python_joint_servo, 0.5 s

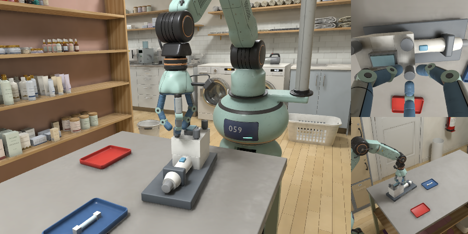R joints 5 28 92 1 51 20, 519 -46 937, 1 0 -100, 90 -43 1, 27, tips 0 -22 147, 19 11 146, -19 11 146. Torso joints 256. Base. Camera 1119 284 1145, -84 -47 -26, -48 88 -3
arm.servo_j([0.085, 0.493, 1.602, 0.012, 0.884, 0.356])
arm.gripper.move(0.027)
arm.move_thumb(0.000, -0.022, 0.147)
arm.move_index(0.019, 0.011, 0.146)
arm.move_middle(-0.019, 0.011, 0.146)
torso.move(0.256)
base.move(0.000, 0.000, 0.000)

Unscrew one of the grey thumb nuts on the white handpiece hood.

arm.servo_j([0.084, 0.494, 1.600, 0.011, 0.887, 1.549])
arm.gripper.move(0.028)
arm.move_thumb(0.000, -0.021, 0.146)
arm.move_middle(-0.018, 0.011, 0.146)
